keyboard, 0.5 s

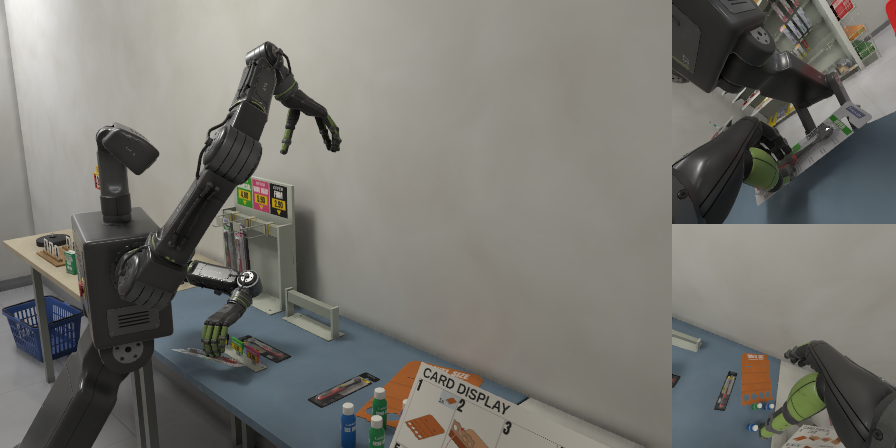R -66 211 1483, 0 100 0, 89 0 45, 96, tips 15 -12 123, 21 106 124, 4 106 125, -13 107 122, -28 104 102. L -346 799 1640, -10 93 -35, 53 35 78, 17, tips 15 -31 125, 21 -63 126, 4 -62 126, -13 -59 122, -27 -60 110. Base. Camera 863, 0 26 97, 100 1 0

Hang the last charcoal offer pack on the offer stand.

L> a7 r35 w15 k21 q23 j10 x4 index 0 -1 0
